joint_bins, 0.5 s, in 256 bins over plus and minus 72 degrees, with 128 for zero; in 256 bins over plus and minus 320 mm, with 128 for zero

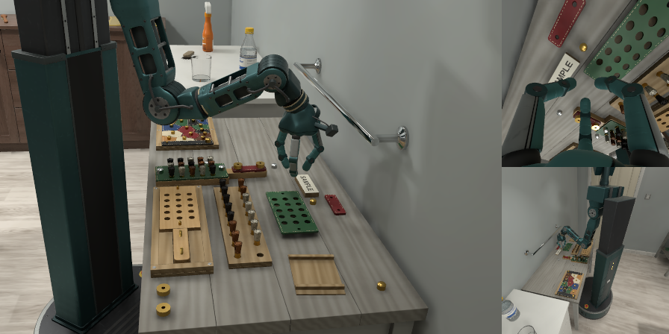R joints -15 8 110 19 -82 155, 451 139 81, 1 1 -100, -72 -69 -2, 35, tips 0 -25 152, 22 13 152, -23 13 152. Torso joints 656. Base. Camera 821 -853 576, -40 81 -43, 89 46 5

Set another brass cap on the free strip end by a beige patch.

132 138 99 125 147 129 61 128 128 128 128 128 128 128 128 128 128 128 128 128
